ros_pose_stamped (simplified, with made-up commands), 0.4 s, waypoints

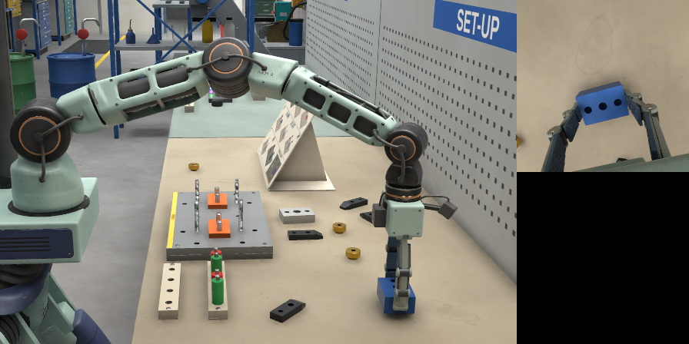R 679 -133 40, 0 0 -100, -9 -100 0, 79. Base. Camera 312 -1302 630, 9 95 -29, 100 -9 1
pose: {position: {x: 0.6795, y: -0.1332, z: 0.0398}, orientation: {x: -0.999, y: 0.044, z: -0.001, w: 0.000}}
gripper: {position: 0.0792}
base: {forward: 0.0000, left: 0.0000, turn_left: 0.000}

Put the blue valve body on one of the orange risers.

pose: {position: {x: 0.5770, y: -0.0257, z: 0.0987}, orientation: {x: -0.999, y: 0.032, z: 0.001, w: -0.001}}
gripper: {position: 0.0682}
base: {forward: -0.0001, left: 0.0002, turn_left: 0.000}
